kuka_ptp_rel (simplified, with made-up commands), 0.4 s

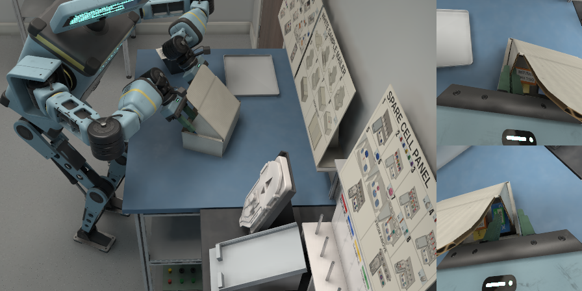R joints 127 33 -94 127 50 -89 97, 517 -94 118, 68 2 -73, 0 -100 -2, 36. L joints 126 34 -94 128 49 -91 97, 519 108 117, 69 1 -72, 3 -100 2, 2. Torso joints 350. Base. Camera 958 -1286 1318, -20 67 -72, 95 31 3

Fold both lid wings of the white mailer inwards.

R: PTP_REL {A1 3.05, A2 -0.66, A3 3.20, A4 3.27, A5 7.35, A6 -3.87, A7 1.78}
L: PTP_REL {A1 -0.26, A2 0.02, A3 -0.19, A4 -0.07, A5 -0.26, A6 0.16, A7 0.04}
L: GRIP(0.0)
SET_torso({t1 1.7})
